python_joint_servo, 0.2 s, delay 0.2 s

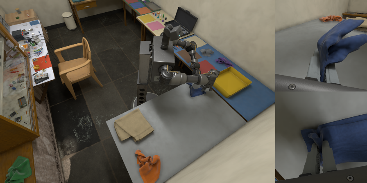R joints 84 -3 -116 58 -65 8 44, 585 -49 786, 0 0 -100, -94 -35 0, 7. L joints 69 19 -111 91 2 35 -135, 398 -102 900, -39 -91 -14, -88 42 -22, 5. Torso joints 733. Base. Camera -115 -977 2038, -3 56 -83, 100 7 1
right.servo_j([1.466, -0.046, -2.026, 1.020, -1.128, 0.136, 0.760])
right.gripper.move(0.007)
left.servo_j([1.203, 0.323, -1.942, 1.583, 0.027, 0.617, -2.359])
left.gripper.move(0.005)
torso.move(0.733)
base.move(0.000, 0.000, 0.000)

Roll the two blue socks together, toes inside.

right.servo_j([1.507, 0.036, -1.957, 1.153, -1.181, 0.095, 0.894])
right.gripper.move(0.005)
left.servo_j([1.168, 0.338, -1.878, 1.592, -0.039, 0.597, -2.099])
